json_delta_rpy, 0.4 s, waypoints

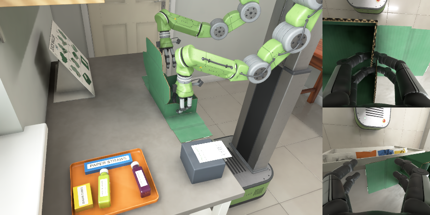R 440 -256 922, -1 38 -93, -3 93 38, 85, tips 19 -51 146, 18 50 147, -18 51 147, -18 -51 147. L 513 127 894, 1 0 -100, -4 100 0, 0, tips 19 -1 143, 18 -15 141, -18 -7 139, -18 7 139. Base. Camera 875 870 1506, -27 -76 -59, -95 32 3

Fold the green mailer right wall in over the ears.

{"right": {"position": {"x": -0.9, "y": -0.3, "z": -4.4}, "grip": 0.63, "thumb": {"thumb_x": 0.0, "thumb_y": 5.0, "thumb_z": 0.0}, "index": {"index_x": 0.0, "index_y": -6.0, "index_z": 0.0}, "middle": {"middle_x": 0.0, "middle_y": -5.0, "middle_z": 0.0}, "ring": {"ring_x": 0.0, "ring_y": 5.0, "ring_z": 0.0}}, "left": {"position": {"x": -1.9, "y": 0.6, "z": -5.6}, "rotation": {"roll": 0.1, "pitch": 3.5, "yaw": 0.0}, "thumb": {"thumb_x": 0.6, "thumb_y": -11.1, "thumb_z": -6.6}, "index": {"index_x": 0.0, "index_y": 14.8, "index_z": -5.6}, "middle": {"middle_x": 0.0, "middle_y": 9.5, "middle_z": -4.4}, "ring": {"ring_x": 0.0, "ring_y": -9.6, "ring_z": -4.6}}, "base": {"forward": 0.3, "left": 0.0, "turn_left": 0.0}}
